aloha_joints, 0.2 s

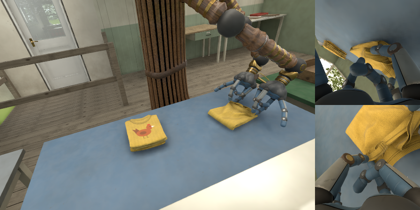R joints -3 57 -103 42 65 -103 -14, 610 -116 49, -29 -65 -70, 24 66 -72, 0, tips 0 -8 177, -26 0 113, 0 12 179, -139 0 161. L joints 53 41 -114 91 81 -51 -72, 472 -67 46, -18 -69 -70, 23 66 -72, 27, tips 0 24 178, 141 0 160, 0 -23 179, 26 0 113. Torso joints 550. Base. Camera 774 -930 586, -63 56 -54, 71 70 -11
[0.924, 0.709, -1.982, 1.594, 1.421, -0.884, -1.261, 0.14, 0.000, 0.024, 0.178, 0.141, 0.000, 0.160, 0.000, -0.023, 0.179, 0.026, 0.000, 0.113, -0.045, 0.999, -1.804, 0.738, 1.141, -1.791, -0.240, 0.00, 0.000, -0.008, 0.177, -0.026, 0.000, 0.113, 0.000, 0.012, 0.179, -0.139, 0.000, 0.161, 0.550, 0.000, 0.000, 0.000]

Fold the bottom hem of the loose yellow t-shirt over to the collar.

[0.924, 0.709, -1.982, 1.594, 1.421, -0.884, -1.260, 0.13, 0.000, 0.021, 0.176, 0.140, 0.000, 0.160, 0.000, -0.024, 0.179, 0.026, 0.000, 0.113, -0.045, 0.999, -1.804, 0.737, 1.141, -1.791, -0.240, 0.00, 0.000, -0.005, 0.175, -0.026, 0.000, 0.113, 0.000, 0.007, 0.176, -0.140, 0.000, 0.160, 0.550, 0.000, 0.000, 0.000]
